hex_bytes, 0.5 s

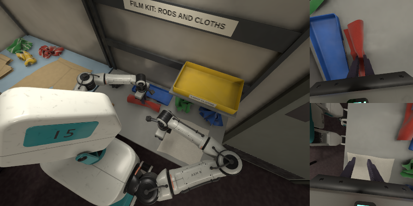R 42 860 259, 0 100 0, 44 0 90, 46. L -91 920 535, 0 100 0, -44 0 -90, 17. Base. Camera 973, -1 87 49, 100 1 0

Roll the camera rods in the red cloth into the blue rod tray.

800800800800800800A378087F5733800800800EE0800800800
